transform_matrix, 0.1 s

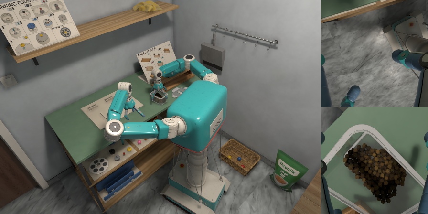R 473 -185 68, -1 1 -100, 99 -13 -1, 126, tips 0 -84 116, 84 0 117, 0 86 115, -84 0 117. L 367 266 238, 0 -1 -100, 27 -96 1, 66, tips 0 40 120, 95 0 110, 0 -40 120, -95 0 110. Base. Camera -463 985 1167, 48 -60 -64, -82 -57 -7
right matrix: 0.134 0.991 -0.012 0.473 0.991 -0.134 0.006 -0.185 0.004 -0.013 -1.000 0.068; gripper: 0.126; thumb: 0.000 -0.084 0.116; index: 0.084 0.000 0.117; middle: 0.000 0.086 0.115; ring: -0.084 0.000 0.117
left matrix: 0.962 0.273 0.000 0.367 0.273 -0.962 -0.010 0.266 -0.003 0.010 -1.000 0.238; gripper: 0.066; thumb: 0.000 0.040 0.120; index: 0.095 0.000 0.110; middle: 0.000 -0.040 0.120; ring: -0.095 0.000 0.110
base: 0.000 0.000 0.000

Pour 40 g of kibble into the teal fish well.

right matrix: 0.133 0.991 -0.012 0.473 0.991 -0.133 0.006 -0.185 0.004 -0.013 -1.000 0.072; index: 0.085 0.000 0.116; middle: 0.000 0.084 0.116; ring: -0.084 0.000 0.116
left thumb: 0.000 0.039 0.119; index: 0.096 0.000 0.108; middle: 0.000 -0.040 0.121; ring: -0.097 0.000 0.107
